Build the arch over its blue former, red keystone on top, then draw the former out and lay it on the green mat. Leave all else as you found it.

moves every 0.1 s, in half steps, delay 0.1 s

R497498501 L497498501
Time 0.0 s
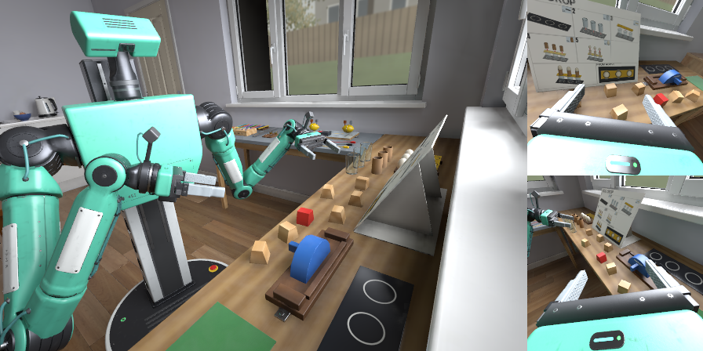C522 R473555379590533527534485407110e375613339 L556570470546529416413499451110e465619522

R497496501 L497494501
R497486501e500488500 L497486501e500488500
R497474501e497476501 L498474499e498476499
R497464501e496466502 L497464501e498466499
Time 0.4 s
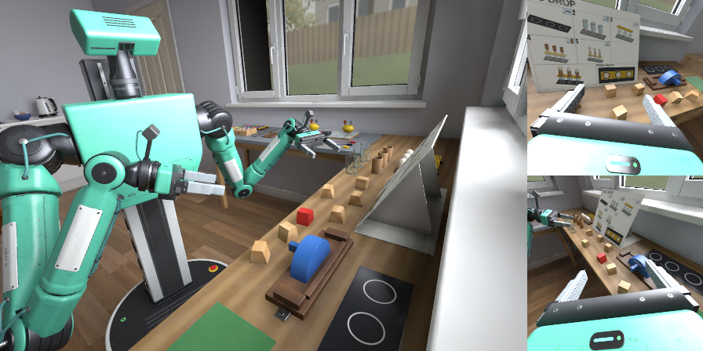C522 R473553379590534527534485407110e376611339 L556568470546529416413499451110e465618523

R497458501e500460500 L497456501e502460501
R497448501e508454495 L497448501e507456504
R497450501e508454495 L497448501e507456504
R497452501e504456498 L497452501e506458501
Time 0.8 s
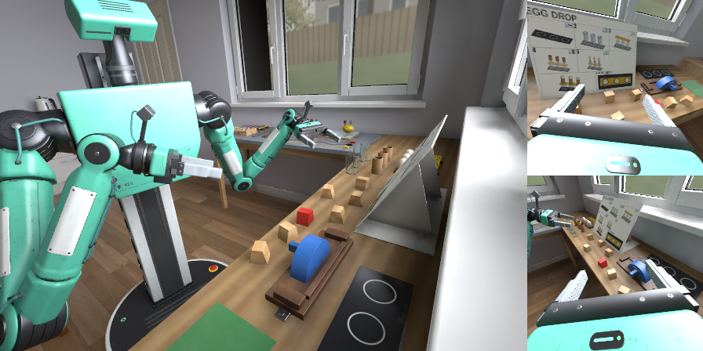C522 R473542379590534527534485407110e377600338 L556556470546529416413499451110e466607523

R497456501e501458498 L498454499e503458499
R498456499e500458500 L498456499e500458500
R498458499e499460502 L497456501e500458500
R497460501e496460502 L497460501e498460499
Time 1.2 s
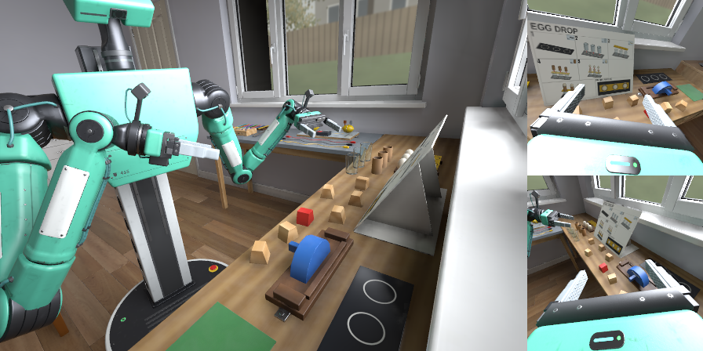C522 R473532379590534527534485407110e377591338 L556547470546529416413499451110e466598523

R497460501e497460501 L497458501e498460499
R496458500e498460499 L497456501e500460500
R496456500e500460500 L497456501e500460500
R497458501e499460502 L497458501e498460499
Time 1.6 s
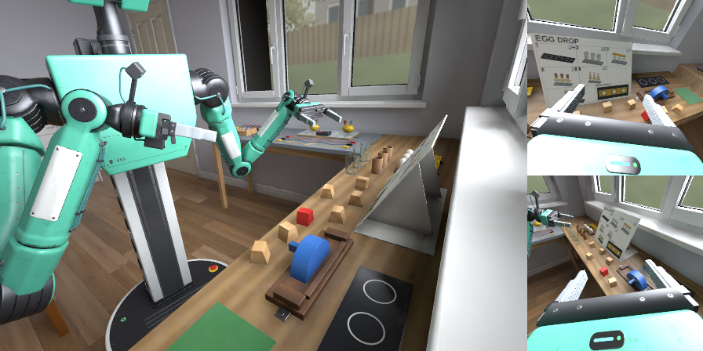C522 R473525379590534527534485407110e377584338 L556539470546529416413499451110e466591523

R497458501e500458500 L497458501e500458500
R497458501e498460499 L497458501e500460500
R497460501e497460501 L498458499e501460498
R497458501e499460502 L498456499e501460498
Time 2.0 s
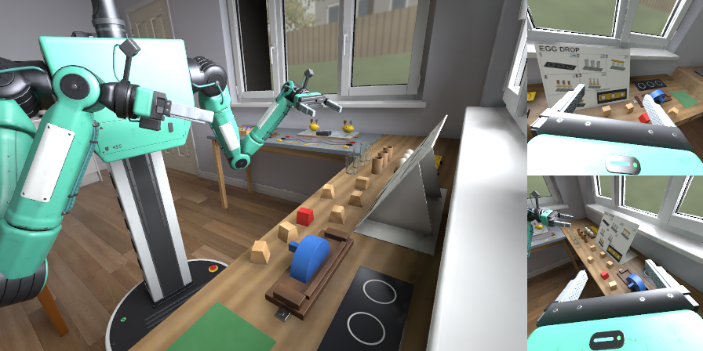C522 R473515379590534527534485407110e377575338 L556530470546529416413499451110e466582523

R497460501e497460501 L497458501e498460499
R497466501e491464504 L497466501e493462496
R496478500e487476506 L496478500e491472495
R496490500
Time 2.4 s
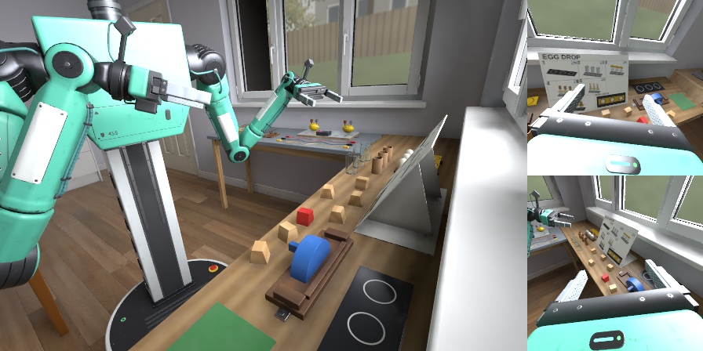C522 R473508379590534527534485407110e375565339 L556522470546529416413499451110e465572522

L497496501
hold
hold
hold
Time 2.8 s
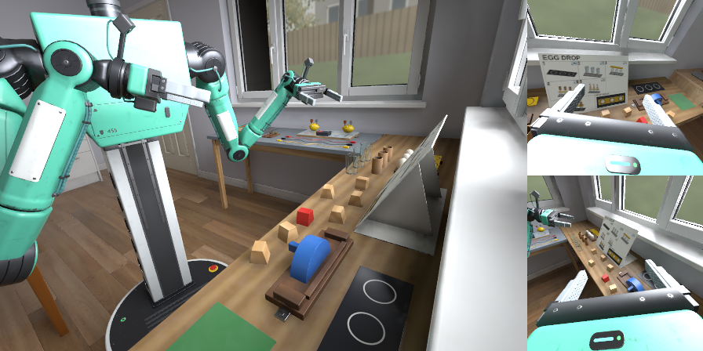C522 R473508379590534527534485407110e375565339 L556522470546529416413499451110e465572522

hold
B498506504
B494518512
B490531521
B486542528
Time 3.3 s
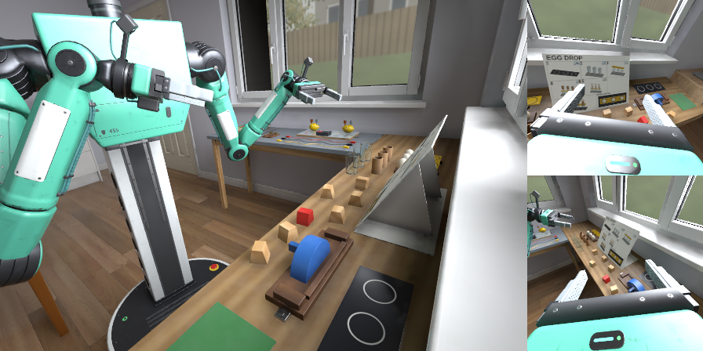C522 R475508382590533529535486408110e379565342 L557521474548529417413499450110e465572527

B482551533
B480555537
B480555538
B482552536
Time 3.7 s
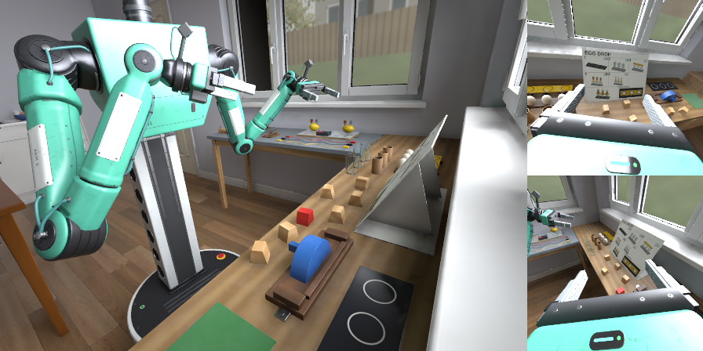C522 R493507411586534538544485412110e401565360 L566522511556529422419499442110e469571552

B484547531
B487538525
B491526518
B496512509
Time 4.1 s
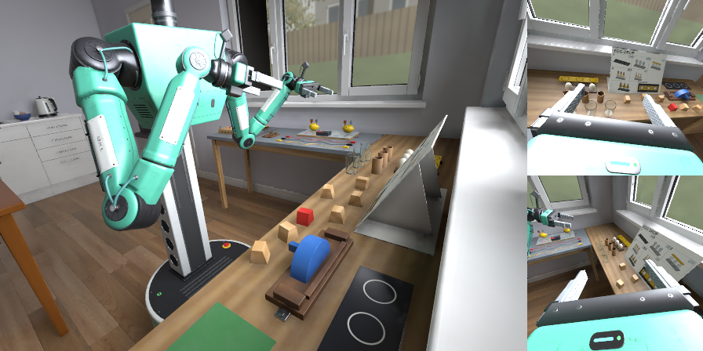C522 R509507442582534546553485417110e422565382 L570522549563528428425498434110e469571581

hold
hold
hold
hold
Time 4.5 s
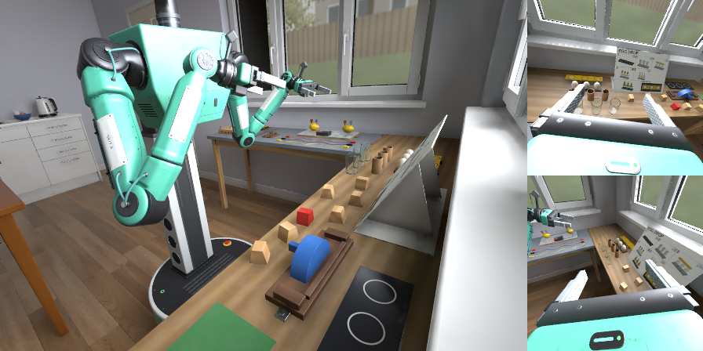C522 R509508442582533547554486417110e423565383 L570521550564529429426499433110e469572582

hold
hold
R497498498
hold
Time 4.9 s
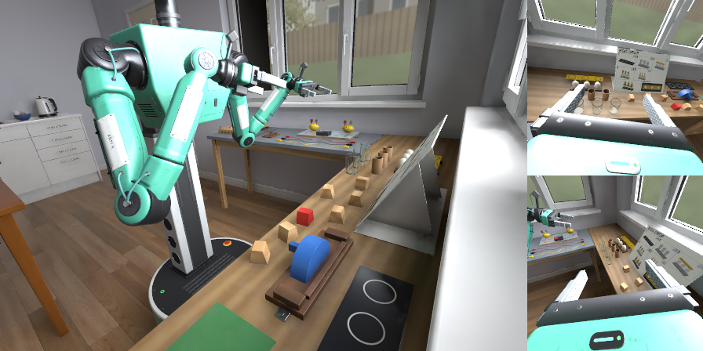C522 R509507444582534547554485417110e423565383 L570522551564529429426499433110e469571582

hold
R497498501534514518500 L496504484502504501460
R497498501568528539500 L492512463503510499460
R497498501580534546500 L490524440505516499462
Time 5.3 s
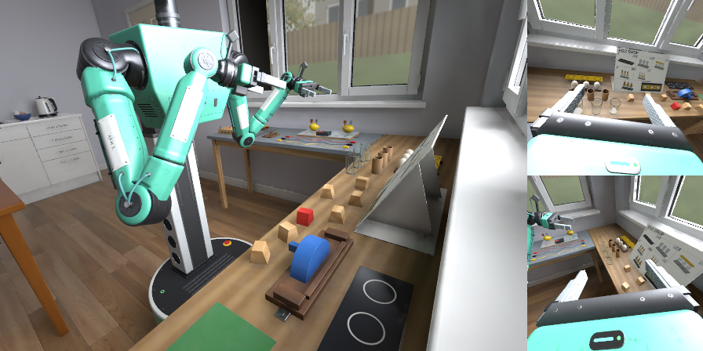C522 R509507444582533547551497414110e424567386 L570522550563529428425499434104e469571582

R498498499580534546500 L488532420509520501500
R497498498580534546500e522528602 L485536405509524501500
R497498498580534546500 L484538399509526501500
R497498501581534544500 L483540401509526501500
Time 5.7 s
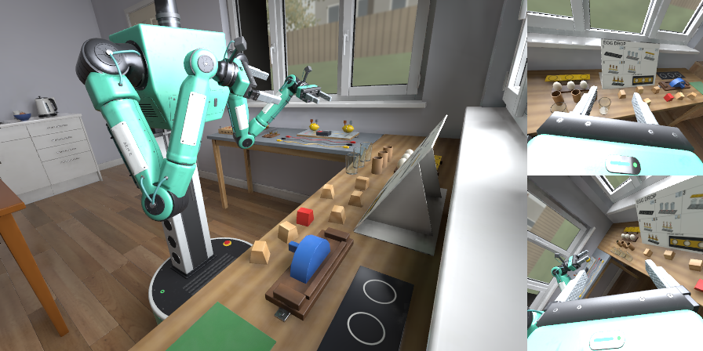C522 R509507444582534547513568428110e429575413 L568531530550534420415502448066e471573579

R498500499573532542460e512506557 L485540402511528502500
R497510489539520528460 L485540402511528502500
R499524471505508515460 L484542399509526501500e535508481
R498542454484504514460 L483544401510526499500e538510476
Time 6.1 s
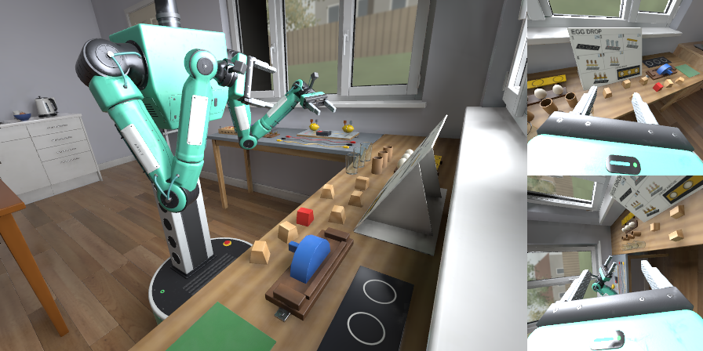C522 R509508443582535546483591462085e431576420 L566539511535540415407504464066e475573578

R499556441473504517478e469492413 L484544404510526499500e542506477
R499566432471504517500e453486389 L485544405509526501500e545504476
R498570426470504519500 L485546405511526502500e548504471
R497572423469504521500e459484426 L486548407511526502500e549504466
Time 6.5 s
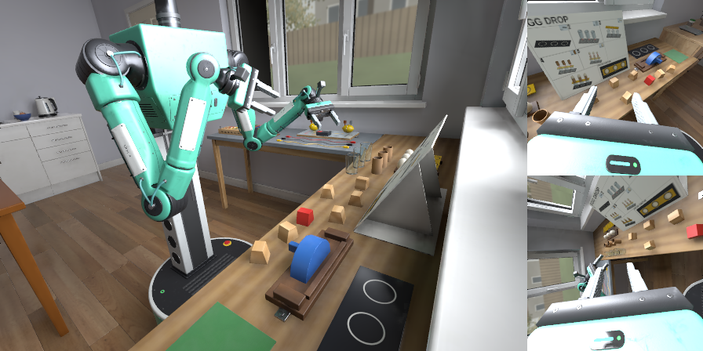C522 R510522428577554534469579447044e422574400 L563550486516547413401506486066e487575571

R498574426469504521500e452474410 L487550410509524501500e547504461
R498576426470506519500e450472416 L485550409509524501500e548504456
R496578422470506519500e455480442 L486550407509524501500e549504450
R497580423470504519500 L487552410509524501500e548502445
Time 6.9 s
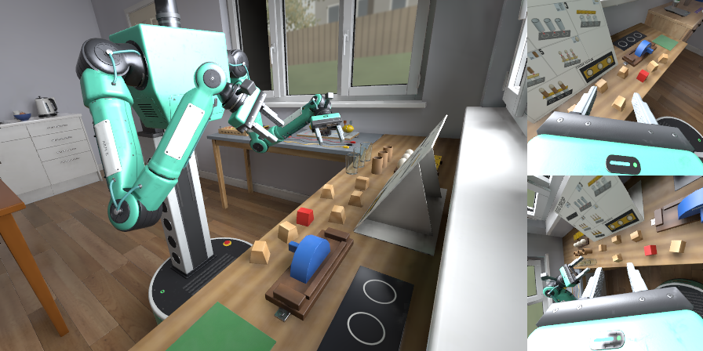C522 R510539412568571516456558432044e411569384 L560562466499553415400506505066e497576561

R498582426470504519500 L487554413509524501500e545500441
R497584428471506520500 L487554413509524501500e543498437
R495586427471506520500 L487554413509524501500e542498432
R497586428470504519500 L487554413510524499500e539496428
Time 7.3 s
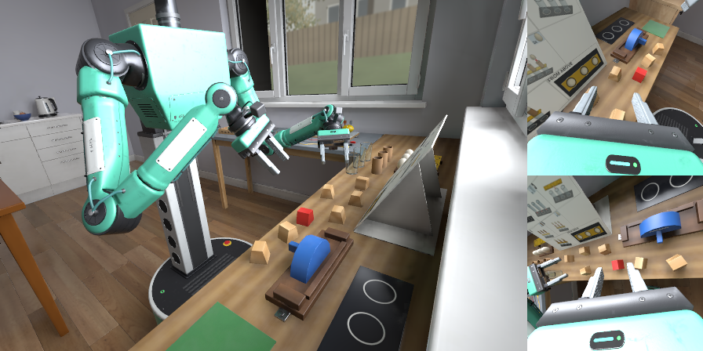C522 R510556397558581499447538424044e406567379 L558573448485558420402504522066e504576551

R498584431471504517500 L488552416510524499500e539492425
R497578435473506517500e487478471 L488548420509522501500e536488426
R496570441476504516500e493470461 L489544426506520501500e529486429
R496552456481502512500e499478471 L492534444504516500500e523488444
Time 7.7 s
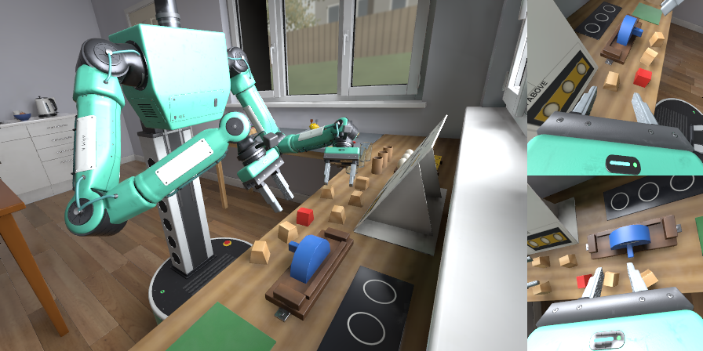C522 R510577380545587477440510420044e401562371 L556586427469564430409501541066e514574532

R496534472488502509500e501484479 L495522466503510499500e514492462
R498514487493502503500e504488486 L497508486503504499500
R499502497
R499498502500500500500
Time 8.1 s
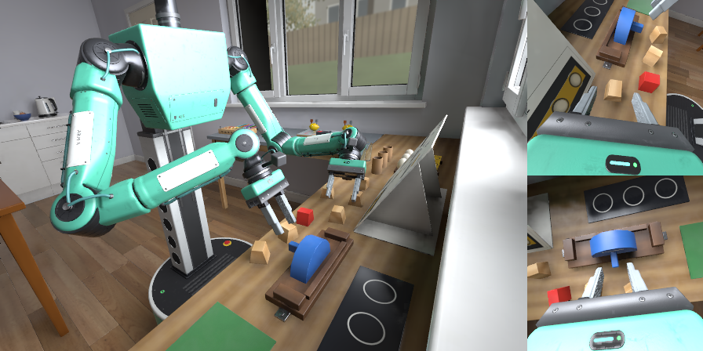C522 R510583374540587469439500421044e400559368 L555591420464566434412500547066e515573527

R499498502 L499498502
hold
hold
R498496503
L499496502
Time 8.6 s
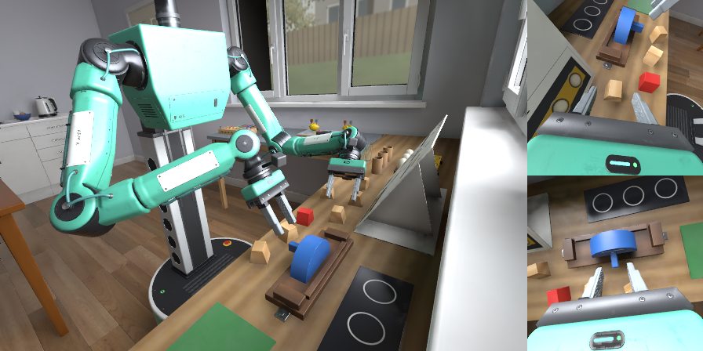C522 R510583374540587469439500421044e400559368 L555591420464566434412500547066e515573527

hold
L499498502
R499498502
hold
R503508499
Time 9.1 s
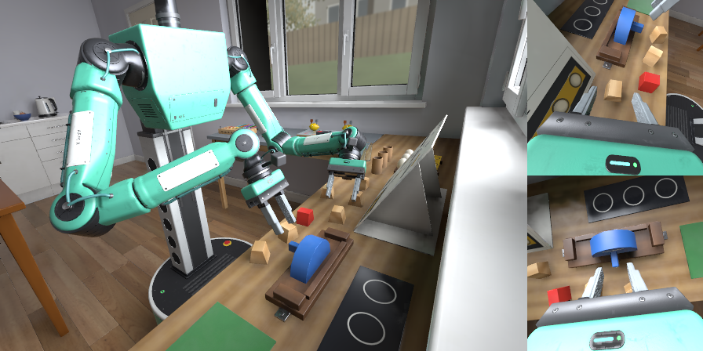C522 R510583374540587470439500421044e401559368 L555591420464566434412500547066e516573527

R508524495
R515542490
R520556486
R520554486500502500500
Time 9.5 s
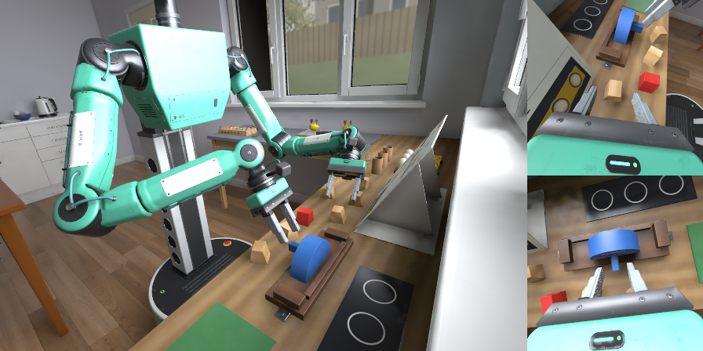C522 R513592372540587470439500421044e401561370 L555591420464566434412500547066e515573527

R516538489
R509520494
hold
hold
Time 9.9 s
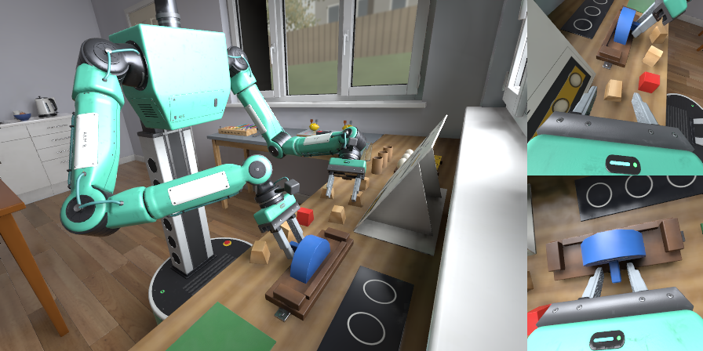C522 R516598370539587469438500421044e403562371 L555591420464566434412500547066e515573527

R500496500500500500460
R500498500500500500460
R499498502498500499464
hold
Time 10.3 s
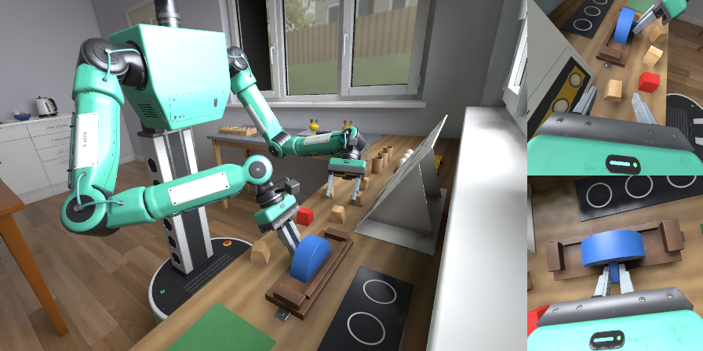C522 R516598370539587469438500421016e403562371 L555591420464566434412500547066e515573527

L497500501
R501496498 L491512495498498499500
R505494499 L487528487
R510494499e513492494 L483542478500498500500
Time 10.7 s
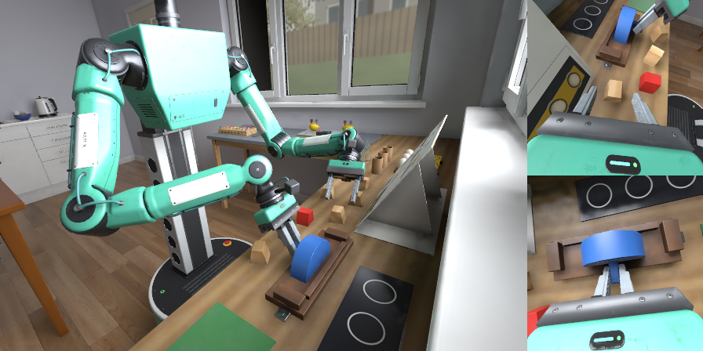C522 R516598370539587469438500421016e403562371 L554593419465565433411500546066e515573527

R511496497500500500500e514486488 L483550473
R507500497e511486486 L486542477
R504502500e508488486 L489526487
R502500501 L494512494
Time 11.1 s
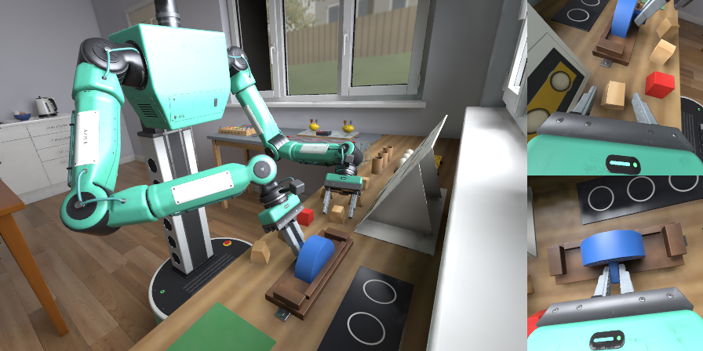C522 R518598369539587469438500421016e405559368 L551603414465565433411500546066e511575523

hold
hold
R499500502500500500518 L499498502500498500460
L499498502500498500460
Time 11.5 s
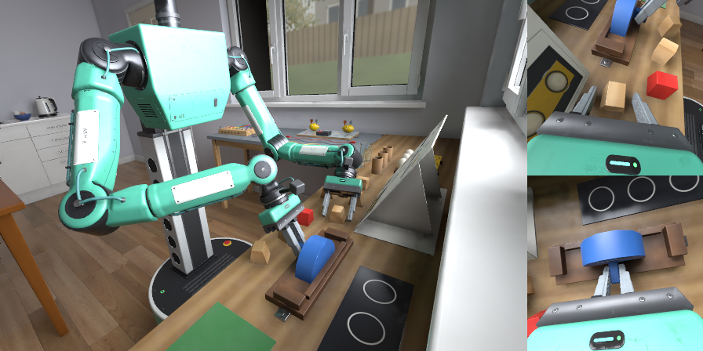C522 R518598369539587469438500421017e405559368 L551603413466565433411500545065e511575523

L499498502500500500460
L500496500500500500460
R499494502 L500494500500500500490
R492482505 L499480502500500500490
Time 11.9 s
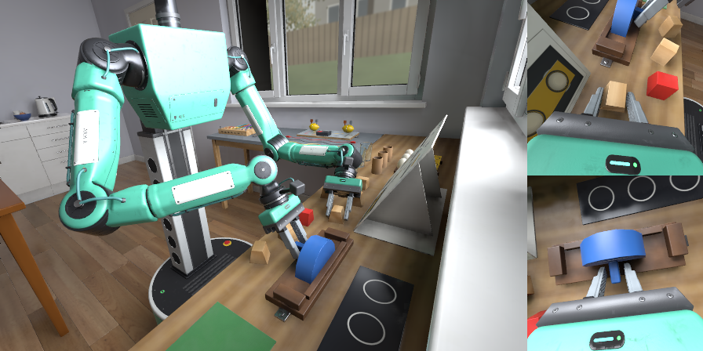C522 R518598369539587469438500421034e405559368 L551603413466565433411500545043e511575523

R486466512 L499460502500500500490
R479446523501498498500 L494434499501498505500e510494492
R480428530499494497528 L490420497504494512500e509494482
R493420538500484493500 L485426491508488521500
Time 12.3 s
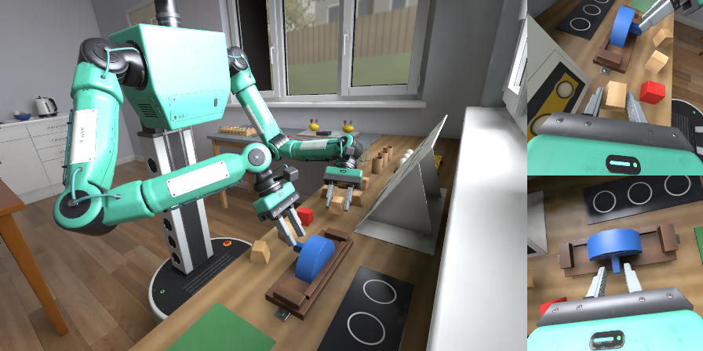C522 R515587374541586470440501420035e404557366 L550591413465565433410495543043e513574522

R509420547501474487500 L479440488510484530500
R518426548500468484500 L479448488511484532500
R520430547499468483500 L478450489511484532500
R521434550499468483500 L477452488511484532500
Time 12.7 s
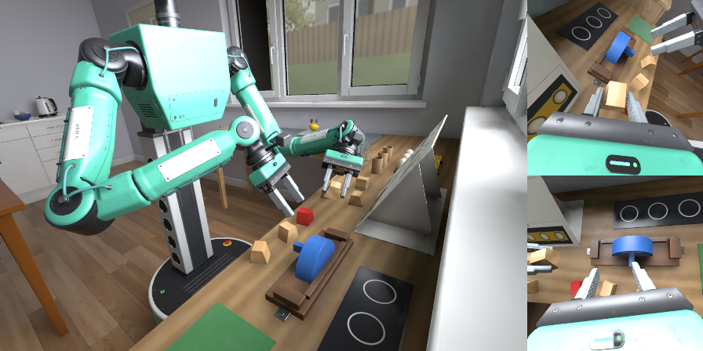C522 R518570384556580480459506409062e404554362 L545579410458561433409471530043e513573516

R521440550500468484500 L478454486511484532500e490498466
R521446550500468484500 L479458488511484532500e488498467
R521452550500470484500 L478462486511484532500e487498471
R519456549500470484500 L479464488509484531500e486498473
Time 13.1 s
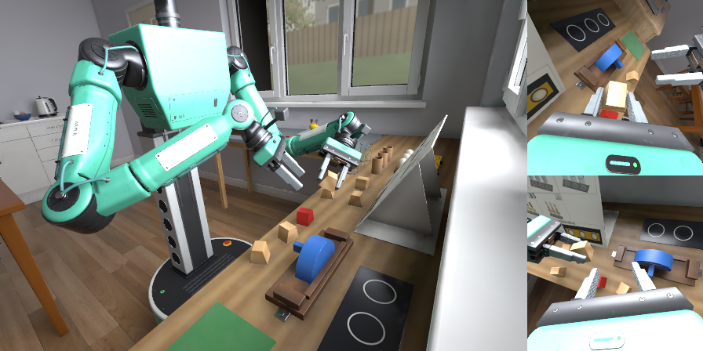C522 R522560393567574493480509402062e405552361 L541571407452556432416449518043e511573511

R515462544500472484500 L479466488510484530500e486500473
R511472532500480488500 L479470488512484531500e483500473
R507482523500488493500 L479472488511484532500
R503490514500494496500 L479474488509484531500
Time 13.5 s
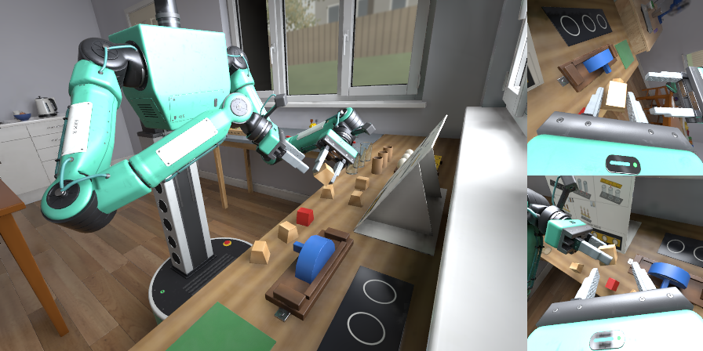C522 R525553401574567506499510400062e407550360 L537564404448550430429430503043e507573506

L483478490509486527500
L485482493506490520500
L490486497503494514500
L494492499503496507500
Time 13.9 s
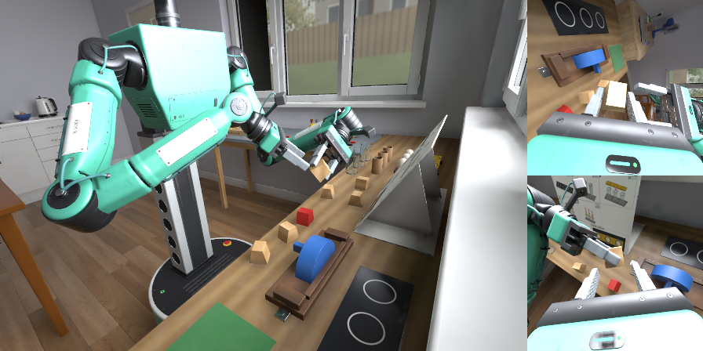C522 R526552402575566507501510401062e407550360 L534560402446543428445417492043e503573502

hold
hold
R499498502
R502500501
R510506503501500503500
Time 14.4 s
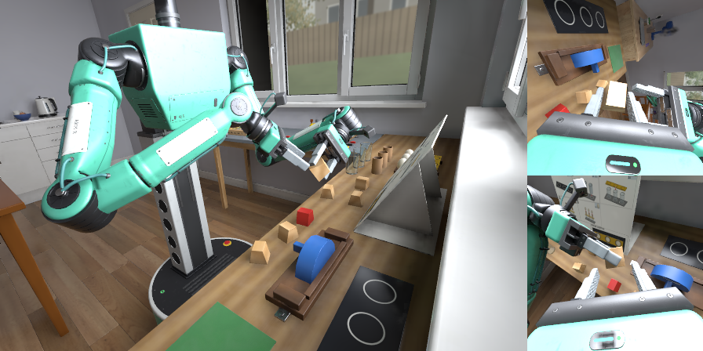C522 R526552402575566507501510401062e407550360 L533560401446544428445417491043e503573502

R518514504
R530524504499502502500
R535530505
R530526504
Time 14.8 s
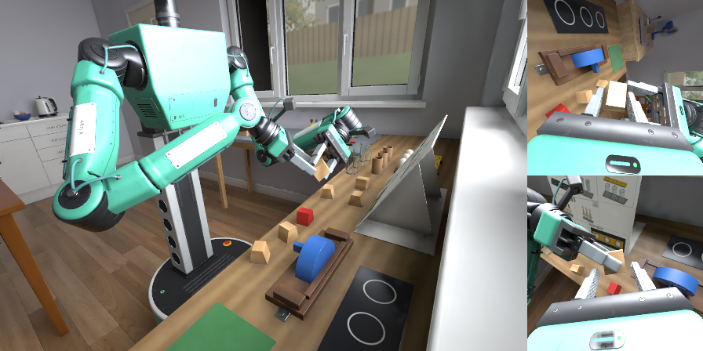C522 R532558403574567507500510401062e412552363 L533560401446544428445417491043e503573502

R520518503
R510508503500500500500 L499498502
hold
hold
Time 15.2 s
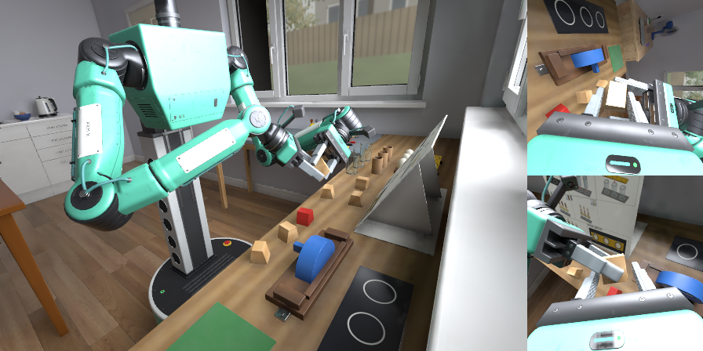C522 R535560403574567507500510401062e414553364 L533560401446544428445417491043e503573502

R497498501500500500460
R497498501500500500460
R499498502500500500460
R499498502500500500460
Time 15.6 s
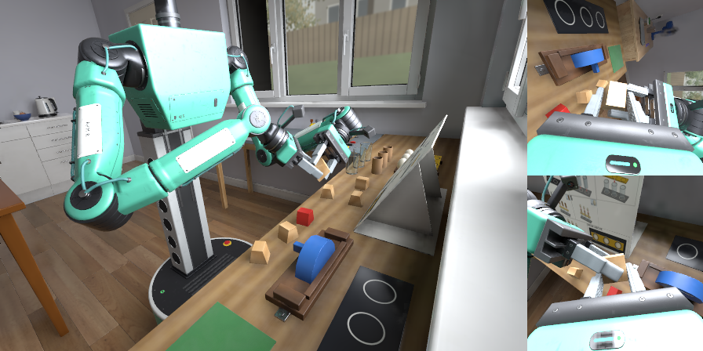C522 R535560403574567507500510401039e413553364 L533560401446544428445417491043e503573502

L499498502500500500518
hold
hold
hold
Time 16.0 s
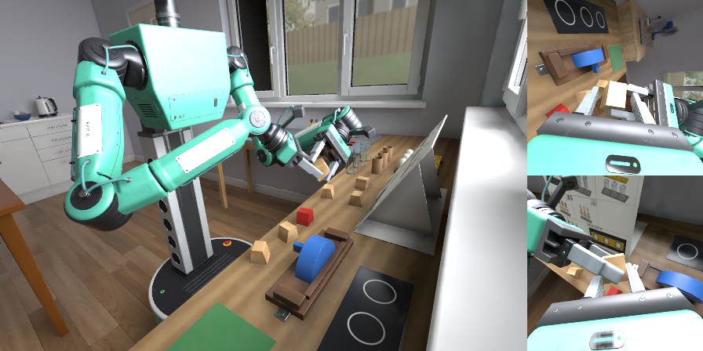C522 R535560403574567507500511401039e413553364 L534560401446544428445417490061e503573502

R497500501 L500498504
R486508503 L505492510
R471512506 L514486523
R456502506 L524478538498500499500e515496509
R451490500498496503500 L533474550498502496506e521496515
